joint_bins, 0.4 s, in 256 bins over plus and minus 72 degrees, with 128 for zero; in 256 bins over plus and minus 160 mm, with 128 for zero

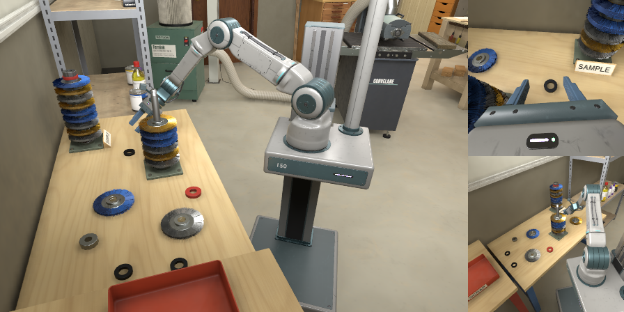R joints 107 59 3 79 74 44 58, 38 -700 125, 59 -51 -63, -66 -75 -1, 70. Torso joints 508. Base. Camera 1102 27 730, -82 -23 -52, -28 96 1

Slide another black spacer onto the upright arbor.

124 144 128 113 130 124 129 162 128 128 128 128
